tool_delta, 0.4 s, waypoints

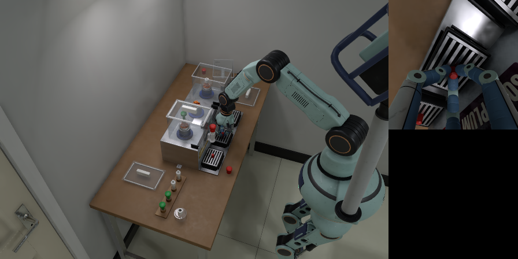R 128 1304 1225, -7 100 0, -94 -6 34, 8, tips 0 -12 147, 11 6 146, -10 5 146. Base. Camera 2078, -1 72 69, 100 2 0

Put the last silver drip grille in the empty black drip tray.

R500500499500500500507t500495500i504502500m496502500 B500500500
